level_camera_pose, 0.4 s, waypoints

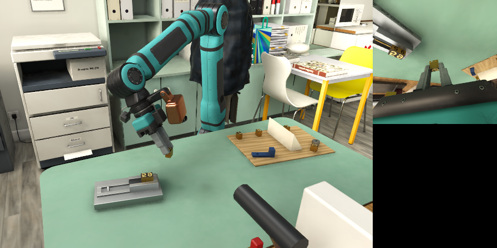R -51 433 749, 50 86 -15, 28 0 96, 21. Camera 1353, 1 43 90, 100 -1 0
R487608437550586485528500596021

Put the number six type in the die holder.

R467609419551585508483500599012
